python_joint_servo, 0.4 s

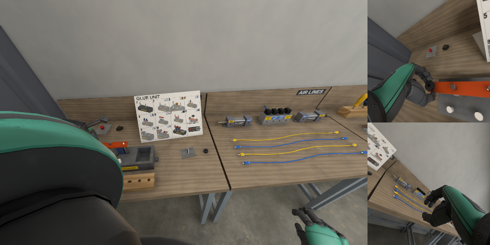R joints 20 74 -79 131 -66 -54 109, 365 -168 184, 70 11 -71, 65 31 69, 19, tips 15 30 124, 24 64 125, 6 64 125, -10 40 66, -22 39 59. L joints -34 26 55 109 23 -72 37, 191 662 161, 0 -1 -100, -35 -94 1, 30, tips 16 -25 124, 24 -69 125, 5 -70 125, -10 -40 61, -21 -40 55. Torso joints 419. Base. Head 34 40. Camera 73 48 669, 63 44 -64, 56 -83 0
right.servo_j([0.343, 1.288, -1.385, 2.285, -1.147, -0.946, 1.898])
right.gripper.move(0.019)
right.move_thumb(0.015, 0.030, 0.124)
right.move_index(0.024, 0.064, 0.125)
right.move_middle(0.006, 0.064, 0.125)
right.move_ring(-0.010, 0.040, 0.066)
right.move_little(-0.022, 0.039, 0.059)
left.servo_j([-0.599, 0.462, 0.957, 1.901, 0.397, -1.265, 0.638])
left.gripper.move(0.030)
left.move_thumb(0.016, -0.025, 0.124)
left.move_index(0.024, -0.069, 0.125)
left.move_middle(0.005, -0.070, 0.125)
left.move_ring(-0.010, -0.040, 0.061)
left.move_little(-0.021, -0.040, 0.055)
torso.move(0.419)
base.move(0.000, 0.000, 0.000)
head.move(0.600, 0.691)

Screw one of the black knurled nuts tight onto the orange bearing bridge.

right.servo_j([0.342, 1.289, -1.385, 2.286, -1.149, -0.947, 1.899])
right.gripper.move(0.020)
right.move_little(-0.021, 0.039, 0.059)
left.servo_j([-0.283, 0.473, 0.805, 1.807, -0.085, -1.728, 1.258])
left.gripper.move(0.027)
left.move_thumb(0.015, -0.027, 0.125)
left.move_index(0.024, -0.068, 0.125)
left.move_middle(0.006, -0.070, 0.125)
left.move_ring(-0.010, -0.040, 0.066)
left.move_little(-0.021, -0.039, 0.060)
head.move(0.599, 0.691)
